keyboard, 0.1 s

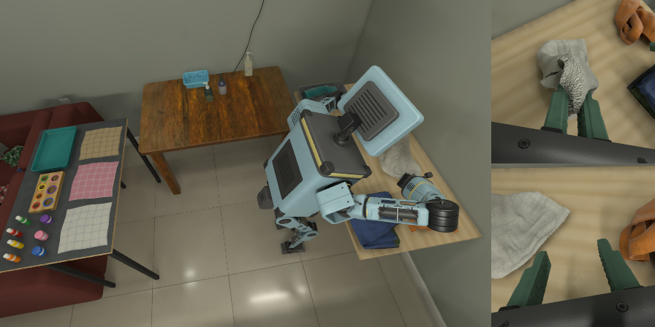R 858 1234 663, 64 69 33, 47 0 -88, 54. L 816 1127 936, 55 72 -42, -61 0 -79, 11. Base. Camera 2207, -3 83 55, 100 4 0

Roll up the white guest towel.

L> a7 r5 w6 e1 x5
